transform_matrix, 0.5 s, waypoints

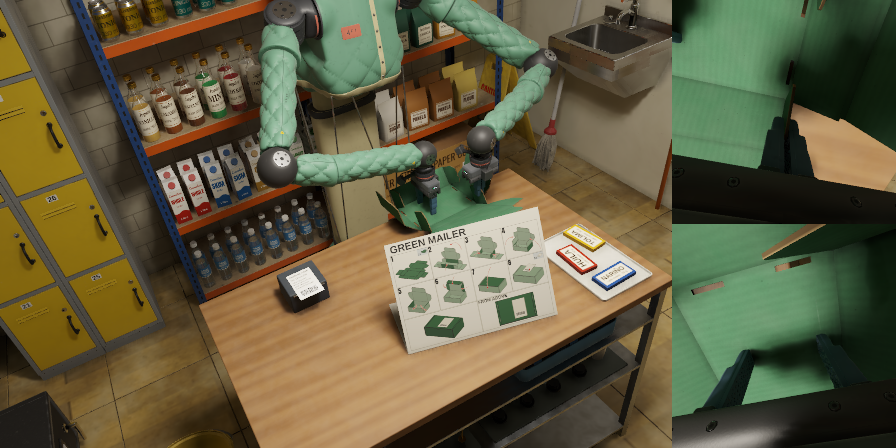R 512 -8 815, 0 0 -100, -100 -3 0, 70. L 610 139 865, -7 1 -100, -4 100 2, 3. Base. Camera 1904 -828 2058, -74 26 -62, 43 89 -15
right matrix: 0.027 -1.000 0.002 0.512 -1.000 -0.027 -0.003 -0.008 0.003 -0.002 -1.000 0.815; gripper: 0.070
left matrix: -0.997 -0.036 -0.066 0.610 -0.037 0.999 0.015 0.139 0.066 0.017 -0.998 0.865; gripper: 0.003
base: 0.000 0.000 0.000

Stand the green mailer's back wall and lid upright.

right matrix: 0.013 -1.000 0.004 0.513 -1.000 -0.013 -0.004 -0.009 0.004 -0.003 -1.000 0.807
left matrix: -0.973 -0.035 0.228 0.561 -0.033 0.999 0.010 0.136 -0.228 0.002 -0.974 0.856; gripper: 0.005
